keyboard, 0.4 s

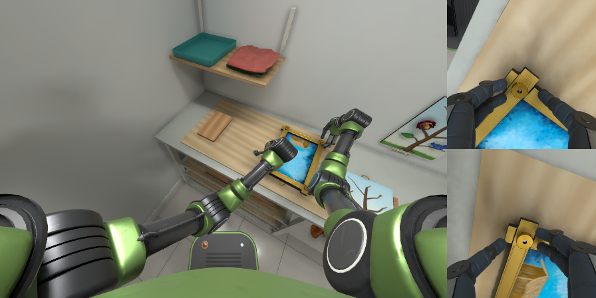R 578 681 529, -1 100 -4, -17 -4 -99, 42, tips 0 -31 146, 12 28 147, -12 29 147. L 219 680 373, 0 100 -4, 0 4 100, 44, tips 0 32 146, 12 -28 147, -12 -28 147. Base. Head 0 55. Camera 1537, 0 82 57, 100 0 0

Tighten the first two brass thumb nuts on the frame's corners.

R> a1 r13 x1 thumb 0 1 0 L> r12 s1 x4 thumb 0 -3 0
